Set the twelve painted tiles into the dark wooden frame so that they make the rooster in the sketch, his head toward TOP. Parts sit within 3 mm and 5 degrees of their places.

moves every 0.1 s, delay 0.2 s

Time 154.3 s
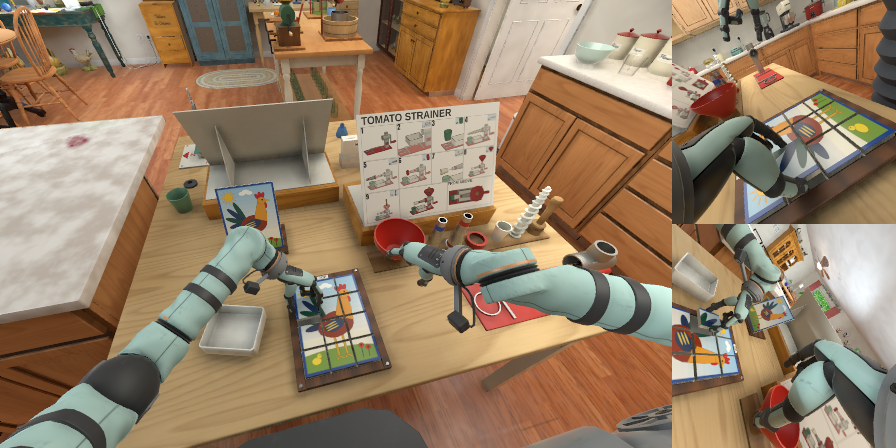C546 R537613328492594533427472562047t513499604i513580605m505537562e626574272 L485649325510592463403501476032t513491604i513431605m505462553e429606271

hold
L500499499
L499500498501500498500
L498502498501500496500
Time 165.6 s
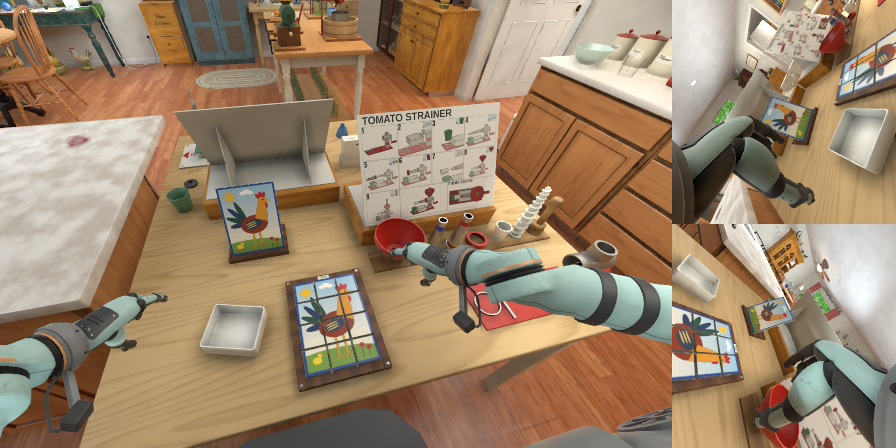C546 R538613328492594533426472562047t513499604i513580605m505537562e627572271 L421613299492594533462527412047t512501604i513420605m505463562e395611203

done
